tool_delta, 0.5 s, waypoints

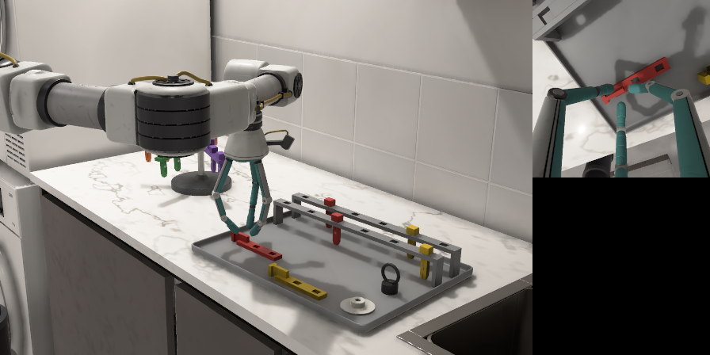R -36 544 1352, 0 100 0, -30 0 -95, 26, tips 0 -19 199, 17 10 200, -17 10 199. Base. Camera 588, 0 31 95, 100 0 0

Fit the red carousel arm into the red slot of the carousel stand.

R500500514500500500499t500501500i499499500m501500500 B500500500
